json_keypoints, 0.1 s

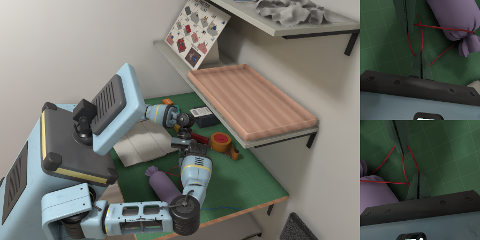R 562 -31 874, 5 33 -94, 99 -15 0, 2. L 554 45 869, -27 -55 -79, -89 45 0, 1. Base. Camera 108 -903 1861, 33 75 -58, 93 -36 7
{"right": {"points": [555.6, -71.0, 987.1, 550.7, -29.8, 874.0, 572.3, -33.1, 874.0]}, "left": {"points": [586.9, 110.9, 963.5, 544.7, 49.7, 868.7, 563.8, 40.1, 868.7]}, "base": [0.0, 0.0, 0.000]}

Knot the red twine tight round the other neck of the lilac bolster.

{"right": {"points": [556.1, -71.7, 963.1, 552.3, -30.7, 849.9, 572.1, -33.7, 850.0]}, "left": {"points": [586.9, 110.9, 975.4, 545.3, 49.4, 880.7, 563.2, 40.4, 880.7]}}
